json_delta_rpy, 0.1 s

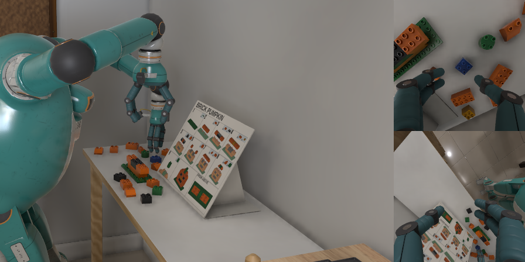R 337 -307 326, 1 1 -100, -92 39 -1, 56, tips 0 -37 146, 12 36 147, -12 36 147. L 440 270 68, -1 0 -100, 44 90 -1, 55, tips 0 37 145, 12 -35 146, -12 -36 147. Base. Camera 162 -1742 681, 20 94 -26, 98 -20 4

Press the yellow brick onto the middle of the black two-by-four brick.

{"left": {"position": {"x": 23.6, "y": -0.1, "z": -3.0}, "rotation": {"roll": 0.0, "pitch": 0.0, "yaw": 7.4}}}
